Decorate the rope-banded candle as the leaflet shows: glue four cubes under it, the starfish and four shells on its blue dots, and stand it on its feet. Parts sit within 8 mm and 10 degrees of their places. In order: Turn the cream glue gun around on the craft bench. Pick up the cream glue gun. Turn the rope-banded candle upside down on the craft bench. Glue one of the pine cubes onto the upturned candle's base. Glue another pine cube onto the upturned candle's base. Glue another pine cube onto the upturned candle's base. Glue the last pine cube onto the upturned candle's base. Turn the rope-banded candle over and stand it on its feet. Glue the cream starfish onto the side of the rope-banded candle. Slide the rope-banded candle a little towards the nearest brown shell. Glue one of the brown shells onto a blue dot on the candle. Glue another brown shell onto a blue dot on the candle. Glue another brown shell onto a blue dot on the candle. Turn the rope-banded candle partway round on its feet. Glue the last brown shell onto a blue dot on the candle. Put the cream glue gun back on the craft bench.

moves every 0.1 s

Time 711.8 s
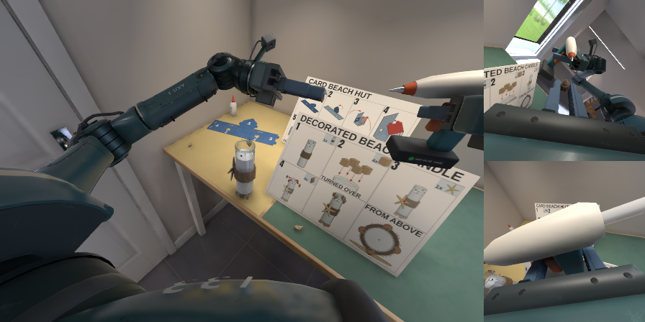C544 R590548329517544588598500481055e622566233 L540542336589505456463452420016e428566328

L527493485527499487500
L527495486526498487500
L526498488524497488500
L525500489516498492500
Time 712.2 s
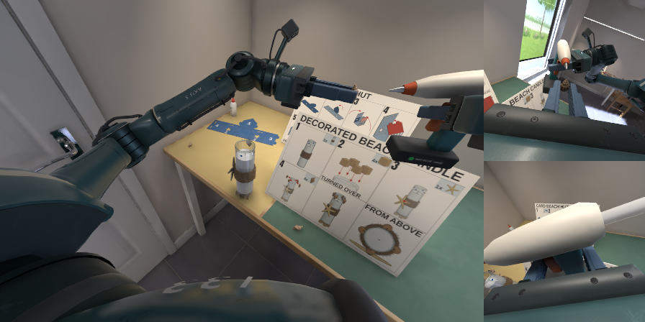C544 R590548329517544588598500481055e622566234 L551540330591504460460493409016e436568329

L522501491507499497500
L513500495
L504500498
hold
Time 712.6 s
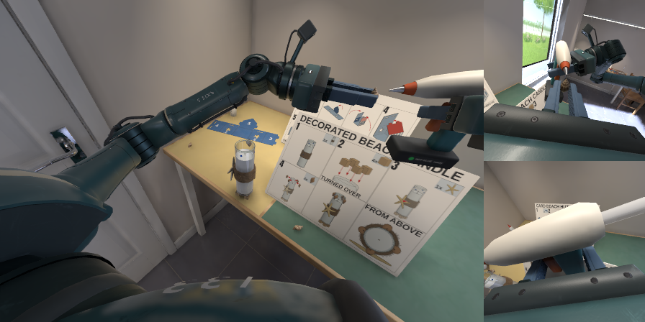C544 R590548329517544588598500481055e622566234 L557540328592504461461500408016e440568330

hold
R500499499500500500506 L500494500500499500500
L501489500e500491503
L503487499e502490504
